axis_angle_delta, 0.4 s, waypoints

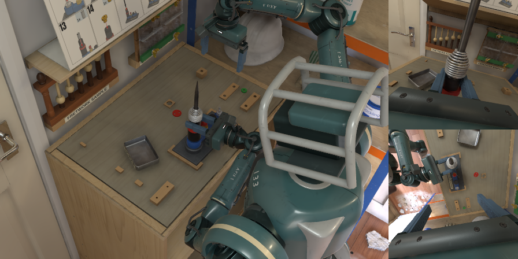R 420 -239 1225, -1 0 -100, 100 0 -1, 110. L 443 -144 1030, 99 12 -9, 12 -99 0, 34. Base. Camera -99 639 2101, 37 -54 -76, -80 -60 4

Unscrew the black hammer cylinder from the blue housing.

right position: 0.0 0.0 0.0
left position: 0.0 -0.1 0.0; rotation: -0.08 0.04 -1.00 8.9; gripper: 4.6
base: 0.0 0.0 0.0
